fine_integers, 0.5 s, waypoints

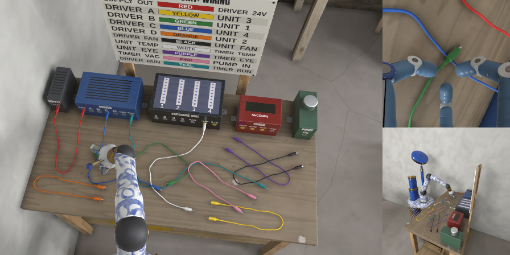R 547 215 34, 21 53 -82, 96 4 28, 27, tips 0 -22 133, 19 11 133, -19 11 133. Base. Camera 62 -194 1478, 41 5 -91, 12 -99 0
54693,21545,3417,-18705,-21163,-8316,2744,0,-2170,13250,1902,1110,13287,-1856,1074,13268,0,0,0

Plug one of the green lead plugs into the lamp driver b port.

55459,23354,2958,-18484,-21278,-8304,2740,0,-2194,13235,1951,1131,13264,-1893,1032,13278,12,-1,-2
